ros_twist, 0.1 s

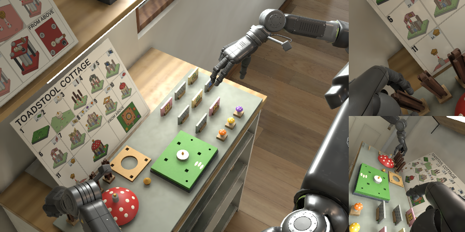R 431 -249 1036, 13 28 -95, 40 86 31, 96, tips 15 -12 123, 24 105 124, 6 106 125, -10 40 66, -21 39 60. L 604 349 928, 0 0 -100, -100 1 0, 29, tips 15 -23 125, 24 -68 126, 6 -67 126, -10 -40 66, -21 -39 60. Base. Camera 41 686 2014, 35 -55 -76, -84 -54 0

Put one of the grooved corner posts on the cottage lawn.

right_twist: {linear: {x: 0.000, y: 0.000, z: 0.000}, angular: {x: 0.00, y: 0.00, z: 0.00}}
right_gripper: {position: 0.096}
right_thumb: {thumb_x: 0.000, thumb_y: 0.000, thumb_z: 0.000}
right_index: {index_x: 0.000, index_y: 0.000, index_z: 0.000}
right_middle: {middle_x: 0.000, middle_y: 0.000, middle_z: 0.000}
right_ring: {ring_x: 0.000, ring_y: 0.000, ring_z: 0.000}
right_little: {little_x: 0.000, little_y: 0.000, little_z: 0.000}
left_twist: {linear: {x: 0.000, y: 0.000, z: 0.000}, angular: {x: 0.00, y: 0.00, z: 0.00}}
left_gripper: {position: 0.019}
left_thumb: {thumb_x: 0.000, thumb_y: -0.011, thumb_z: 0.000}
left_index: {index_x: 0.000, index_y: 0.021, index_z: 0.000}
left_middle: {middle_x: 0.000, middle_y: 0.020, middle_z: 0.000}
left_ring: {ring_x: 0.000, ring_y: 0.000, ring_z: 0.000}
left_little: {little_x: 0.000, little_y: 0.000, little_z: 0.000}
cmd_vel: {linear: {x: 0.000, y: 0.000}, angular: {z: 0.00}}
